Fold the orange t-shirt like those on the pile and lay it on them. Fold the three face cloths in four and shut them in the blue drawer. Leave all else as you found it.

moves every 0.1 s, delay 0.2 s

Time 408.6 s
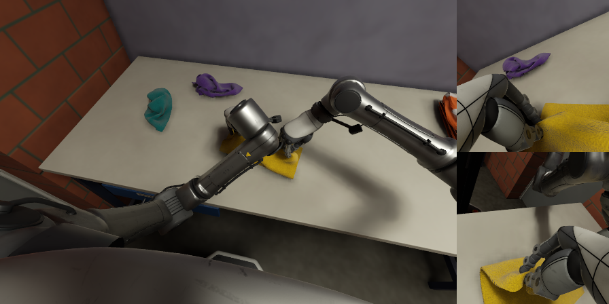C555 R553630341504600508404506472000t519553631i533561636m506550632r489552632e627584279 L510630361503600508529507404001t518456633i523440636m507437637r489447631e459632289 E512555

R504510510499499500500t502523487i493475489 L503511509499500500500t503470485
R503510511499499500500t502524487i499470488 L503510509499500501500t503470485
R503510511499499500500t502524487 L503510509499499501500t503470485
R504511511499499500500t502524487 L503511509499499500500t503470485e501496507
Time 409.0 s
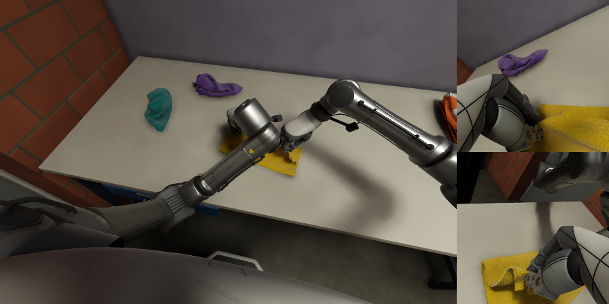C555 R555635345503600505404504471000t519553631i519568638m506548630r489552632e624586282 L512635365503600506530505405001t518456633i523440636m507438637r489447631e460631290 E512555

R504511510499499501500t502524487 L503511509498499500500t503470485
R503510509499499501500t502524487 L502510508t503470485
R503510508499499500500t502524487 L502510507499499500500t503470485
R501509506499499500500t502524487 L501509505499499500500t503470485
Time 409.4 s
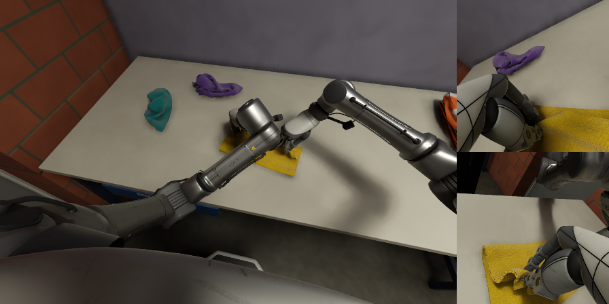C555 R557640350501600503405502469000t519553631i524567638m506548630r489552632e621587284 L513641370501600503531503405001t518456633i523440636m507438637r489447631e460630292 E512555

R501507504499500500500t502524487 L501507503499499500500t503470485
R501506502499500500500t502524487 L500506501499500500500t503470485
R500506500t502524487 L500506500499500500500t503470485
R499505500t502524487 L499505500t503470485
